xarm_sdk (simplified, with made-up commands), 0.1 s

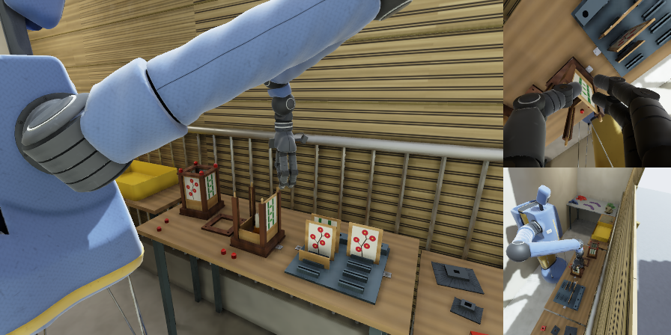R 663 -188 242, -3 -3 -100, -54 -84 4, 15, tips 0 -20 177, 15 18 178, -15 18 178. Base. Camera -55 -762 595, 67 68 -31, 70 -71 -4
arm.set_servo_cartesian([662.9, -187.6, 242.0, 177.6, 0.4, -33.0])
arm.set_gripper_position(86)
arm.move_thumb(0.0, -19.6, 176.5)
arm.move_index(15.2, 18.3, 177.8)
arm.move_middle(-15.2, 18.5, 178.0)
base.move(0.0, 0.0, 0.0)

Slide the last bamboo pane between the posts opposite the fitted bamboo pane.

arm.set_servo_cartesian([676.4, -213.8, 225.4, 177.6, 0.5, -42.0])
arm.set_gripper_position(90)
arm.move_thumb(0.0, -19.9, 176.0)
arm.move_index(15.2, 18.8, 177.6)
arm.move_middle(-15.2, 19.1, 177.9)
